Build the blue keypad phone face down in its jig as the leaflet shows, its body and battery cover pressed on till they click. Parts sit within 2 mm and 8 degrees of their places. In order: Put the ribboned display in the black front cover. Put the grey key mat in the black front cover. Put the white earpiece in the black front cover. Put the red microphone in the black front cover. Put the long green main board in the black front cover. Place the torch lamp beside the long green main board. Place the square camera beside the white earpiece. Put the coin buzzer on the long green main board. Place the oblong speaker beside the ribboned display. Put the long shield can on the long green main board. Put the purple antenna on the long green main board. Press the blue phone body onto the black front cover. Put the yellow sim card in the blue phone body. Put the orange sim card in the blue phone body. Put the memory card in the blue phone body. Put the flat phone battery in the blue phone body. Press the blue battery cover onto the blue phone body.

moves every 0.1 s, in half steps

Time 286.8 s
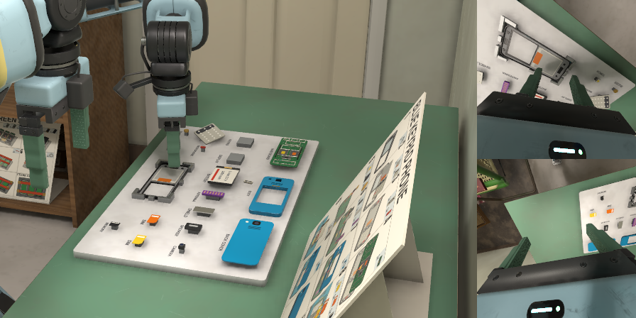C526 R442610481500600500525500597110e401569417 L471652575501600503490497599055e468588648

L516496538507440496500e487494521
Re499498502 L516500538507440496500e488496519
L515500536506440493500e487498521
Re502506501 L513498533505440491500e489500518
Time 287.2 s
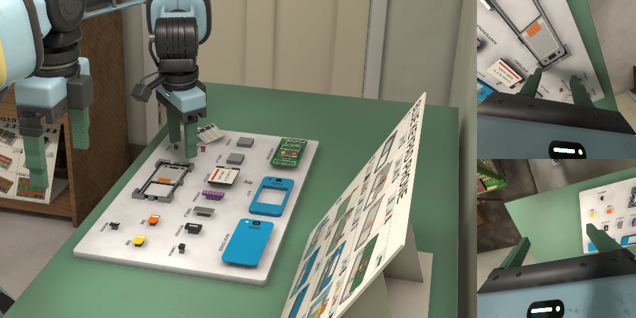C526 R442610481500600500525500597110e401568417 L475652583503600509446494584055e465587653

L514498531505440491500e490500514
L513502533507440492500e490498514
L513500533505440491500
L513498533505440491500
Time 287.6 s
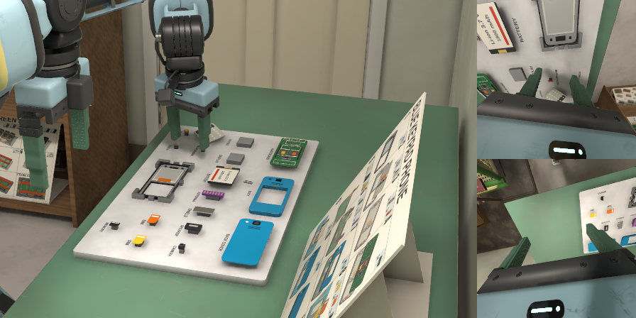C526 R442610481500600500525500597110e401570417 L478652590504599515414496551055e462587657

L513498533503440488500
L513502533504440487500
L513500533504440487500e490498514
L515500534504442487500e488496511
